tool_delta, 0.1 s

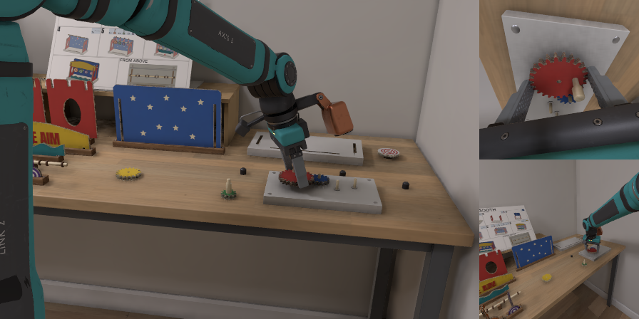R 130 380 911, 29 95 7, -21 0 98, 75. Camera 1210, 1 36 93, 100 -2 0

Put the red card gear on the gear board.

R503500509500500500492
